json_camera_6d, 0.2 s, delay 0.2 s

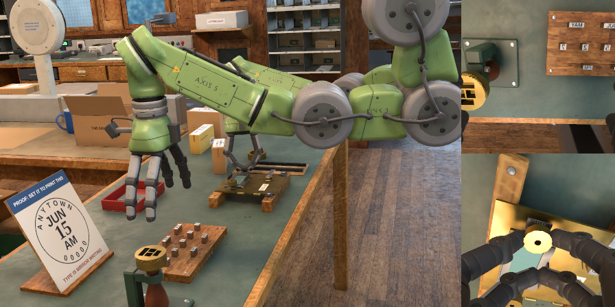R 37 36 1434, 6 99 8, 100 -6 -2, 17, tips 19 -16 146, 18 17 146, -18 5 142, -18 -6 142. L -125 77 944, 7 95 30, 33 -31 89, 126, tips 18 74 147, 18 -74 147, -18 -74 147, -18 74 147. Base. Camera 535, -7 -95 -30
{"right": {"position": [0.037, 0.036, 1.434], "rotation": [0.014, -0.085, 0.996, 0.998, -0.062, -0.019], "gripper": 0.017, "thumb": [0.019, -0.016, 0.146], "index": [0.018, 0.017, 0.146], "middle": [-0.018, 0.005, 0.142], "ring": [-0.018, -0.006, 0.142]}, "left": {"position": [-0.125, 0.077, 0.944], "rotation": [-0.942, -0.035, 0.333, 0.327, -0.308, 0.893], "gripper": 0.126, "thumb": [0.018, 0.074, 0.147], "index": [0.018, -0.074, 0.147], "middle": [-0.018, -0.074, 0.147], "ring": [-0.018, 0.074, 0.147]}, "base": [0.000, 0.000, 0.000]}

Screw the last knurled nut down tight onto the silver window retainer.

{"right": {"position": [0.024, 0.034, 1.441], "rotation": [0.818, -0.013, 0.575, 0.564, 0.216, -0.797], "gripper": 0.002, "thumb": [0.019, -0.007, 0.142], "index": [0.018, 0.001, 0.140], "middle": [-0.018, 0.003, 0.141], "ring": [-0.018, -0.002, 0.141]}, "left": {"position": [-0.125, 0.077, 0.944], "rotation": [-0.942, -0.034, 0.333, 0.327, -0.308, 0.893], "gripper": 0.126, "thumb": [0.018, 0.074, 0.147], "index": [0.018, -0.074, 0.147], "middle": [-0.018, -0.074, 0.147], "ring": [-0.018, 0.074, 0.147]}, "base": [0.000, 0.000, 0.000]}
